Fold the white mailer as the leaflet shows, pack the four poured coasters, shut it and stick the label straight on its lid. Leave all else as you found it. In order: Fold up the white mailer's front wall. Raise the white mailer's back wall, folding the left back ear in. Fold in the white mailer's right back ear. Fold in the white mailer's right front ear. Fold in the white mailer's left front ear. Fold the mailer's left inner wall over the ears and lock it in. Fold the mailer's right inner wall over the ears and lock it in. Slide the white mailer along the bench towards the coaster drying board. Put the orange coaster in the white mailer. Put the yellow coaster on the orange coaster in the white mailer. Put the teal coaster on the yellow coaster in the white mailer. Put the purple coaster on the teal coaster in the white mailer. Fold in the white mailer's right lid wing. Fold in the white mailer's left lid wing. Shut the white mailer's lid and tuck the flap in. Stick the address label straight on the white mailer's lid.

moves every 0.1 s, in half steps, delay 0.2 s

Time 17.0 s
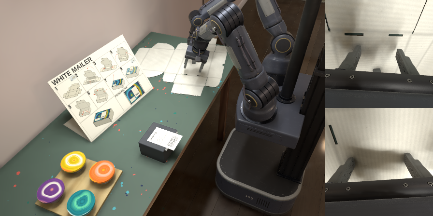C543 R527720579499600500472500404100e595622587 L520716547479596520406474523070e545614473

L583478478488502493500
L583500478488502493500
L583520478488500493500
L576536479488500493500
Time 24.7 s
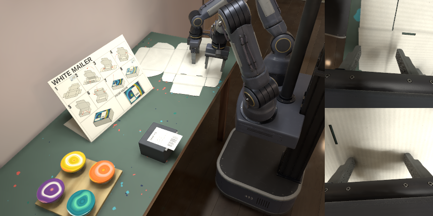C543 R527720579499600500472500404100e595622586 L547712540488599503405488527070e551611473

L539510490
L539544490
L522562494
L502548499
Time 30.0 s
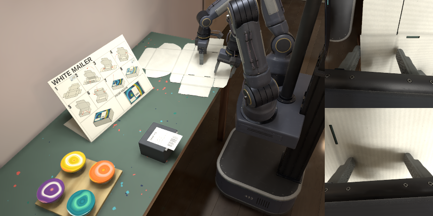C543 R537720576499600500472500404100e602618586 L558718535475597507408474528071e559609476

L484464508509500496500
hold
hold
L499496503
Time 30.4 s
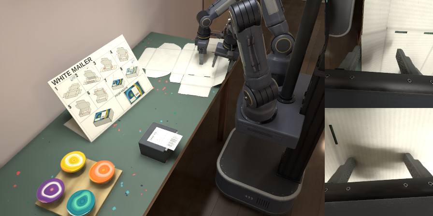C543 R537720576499600500472500404100e602618586 L555710536478597511407476527071e558608467

L495492504502500499500
L479476508506500495500
L462464514511500490500
L446472517512498492500
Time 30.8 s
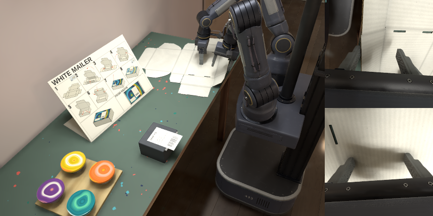C543 R537720576499600500472500404100e602618586 L554709537479597512407476528071e558608467

L440490518511498499500
L440500518509498505500
L443506516
L447512514503498505500
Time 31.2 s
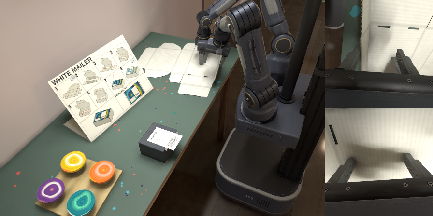C543 R537720576499600500472500404100e602618586 L544705540483597519406478526071e556608462

L452522512501498506500
L461530510
L469534509
L478532506
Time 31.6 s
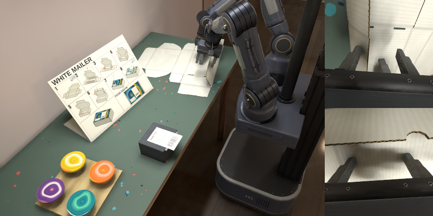C543 R537720576499600500472500404100e602618586 L534707543480596520406476524070e553609464

L484530503
L487530502
L489530501
L491528500500500504500
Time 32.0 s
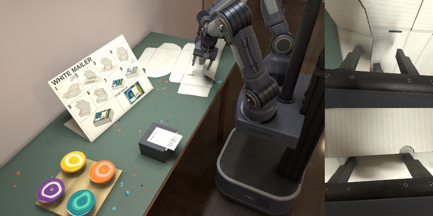C543 R537720576499600501472500404100e602618586 L530711544481596520406476525070e550611468

L496522500
hold
hold
hold
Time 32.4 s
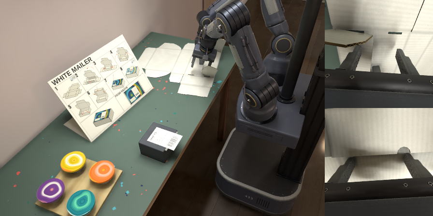C543 R537720576499600501472500404100e602618586 L530714544480596520406476525070e549611470

hold
L505498496
L513476494
L524458490
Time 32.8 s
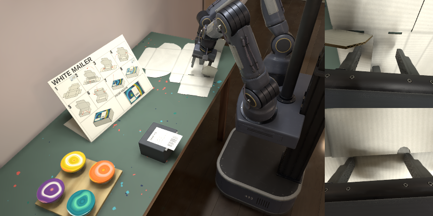C543 R537720576499600500472500404100e602618586 L530713544480596520406476525069e549611470

L530444488501500502500
L527430487502494499500
L515426486501486497500
L496446482502476495500
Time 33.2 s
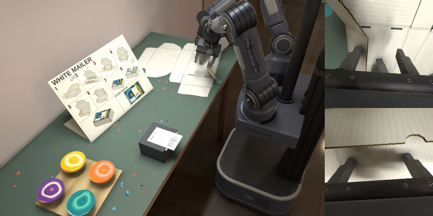C543 R537720576499600500472500404100e602618586 L534704542480596520406475524070e553609464

L479476479502468490500
L468492480501464488500
L464498482500464491500
L463502483502464490500
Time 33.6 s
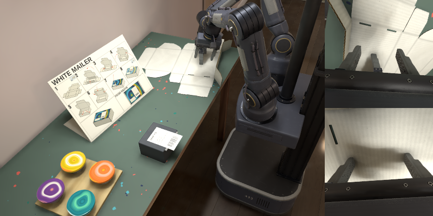C543 R537720576499600500472500404100e602618586 L533695538481597518402480505070e557608457

L464502482502464490500
L464502482502464490500
L464502482502466490500
L464502482501464488500
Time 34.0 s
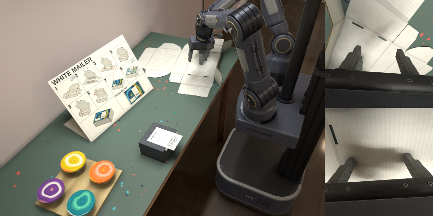C543 R537720576499600500472500404100e602618586 L525695535484598514403487479070e556609457

L466504485501464488500
L467510487502464490500
L466514490500466491500
L466518494502466490500
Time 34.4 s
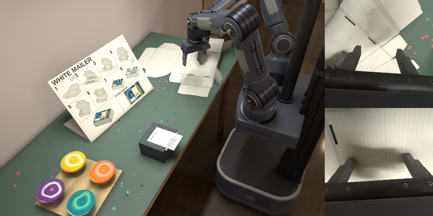C543 R537720576499600500472500404100e602618586 L517696531489599511411496454070e554609458

L466526499502464490500
L467532500502464490500
L469536504502464490500
L468536507502464490500
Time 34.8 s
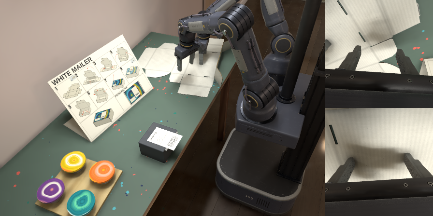C543 R537720576499600500472500404100e602618586 L510700530494599510426502432070e550611461

L468538507502464490500
L466538508502464490500
L468538507502464490500
L468538507502466490500
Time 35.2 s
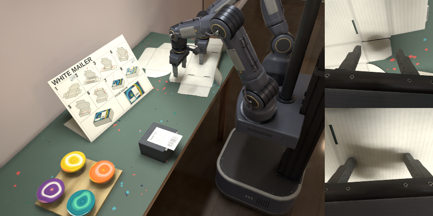C543 R537720576499600500472500404100e602618586 L502708531499599510447508415070e544614467

L470534506502468490500
L481522502502480495500
L494506501499492498500
hold
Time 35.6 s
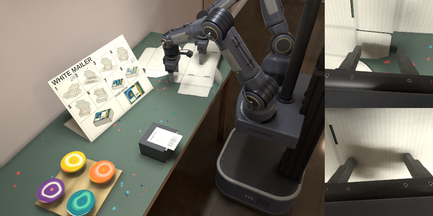C543 R537720576499600500472500404100e602618586 L495716532504599512470512405070e537618474

hold
L499508507495502503500
L498518514491504504500
L501518515493502503500
